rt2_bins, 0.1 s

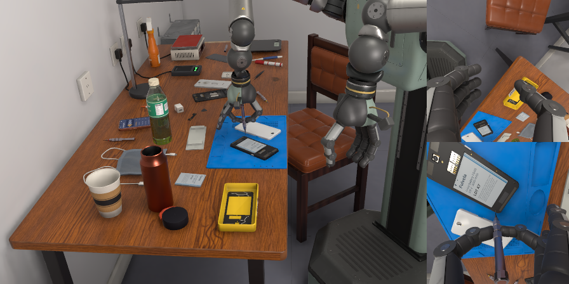R 448 -239 66, -5 -8 -100, 83 -55 0, 5, tips 0 -13 129, 23 81 144, 0 10 131, -23 81 144. L 472 292 216, 18 0 -98, 98 -2 18, 52, tips 0 36 145, 23 -34 146, 0 -34 146, -23 -34 146. Base. Camera 1056 971 770, -33 -80 -49, -90 42 -8

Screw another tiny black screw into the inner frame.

0 128 128 128 128 128 128 255 128 128 128 128 128 128 128 128 128 128 128 128 128 128 128 128 128 128 149 128 128 128 128 128 128 128 128 128 128 128 128 128 128 128
